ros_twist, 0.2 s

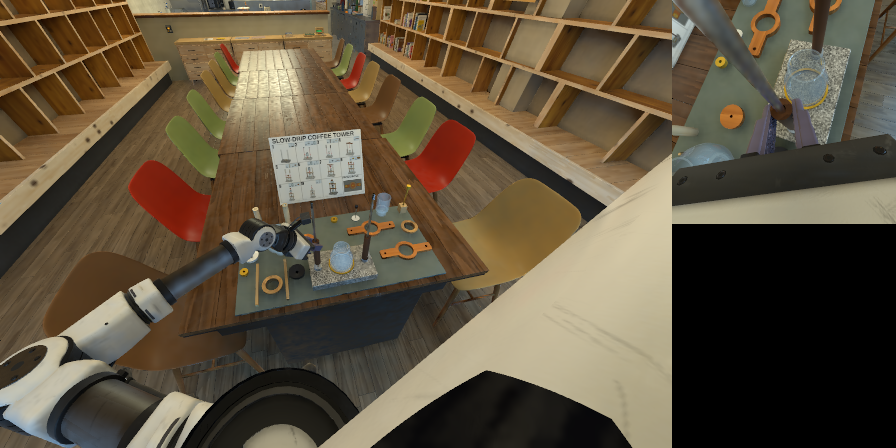R 663 -231 891, 10 -69 -72, -99 -14 0, 20. Base. Head -32 46. Camera 238 -42 1463, 59 -37 -72, -53 -85 0

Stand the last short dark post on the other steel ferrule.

twist: {linear: {x: 0.000, y: 0.000, z: -0.074}, angular: {x: 0.00, y: 0.00, z: 0.00}}
gripper: {position: 0.000}
cmd_vel: {linear: {x: 0.000, y: 0.000}, angular: {z: 0.00}}
head: {pan: 0.00, tilt: 0.00}
